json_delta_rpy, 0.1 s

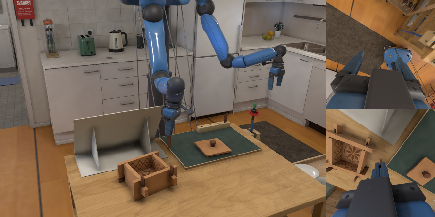R 479 -510 179, -8 -9 -99, -38 92 -6, 5. L 480 413 189, 0 0 -100, 0 -100 0, 94. Base. Camera 1350 -1345 809, -68 62 -39, 67 74 1

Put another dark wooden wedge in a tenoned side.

{"right": {"position": {"x": -6.5, "y": -12.7, "z": -0.4}, "rotation": {"roll": 0.2, "pitch": 0.7, "yaw": -5.5}, "grip": 0.00}}
